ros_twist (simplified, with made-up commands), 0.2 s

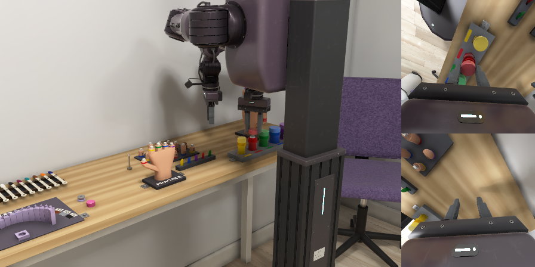R 479 -70 856, 0 0 -100, 88 -48 0, 41. L 277 -120 857, -1 0 -100, 88 48 -1, 34. Base. Camera -920 921 1364, 79 -53 -31, -56 -83 -1

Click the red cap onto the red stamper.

right_twist: {linear: {x: 0.000, y: 0.005, z: 0.001}, angular: {x: 0.00, y: 0.00, z: 0.00}}
right_gripper: {position: 0.041}
left_twist: {linear: {x: 0.000, y: 0.007, z: -0.002}, angular: {x: 0.00, y: 0.00, z: 0.00}}
left_gripper: {position: 0.024}
cmd_vel: {linear: {x: 0.000, y: 0.000}, angular: {z: 0.00}}
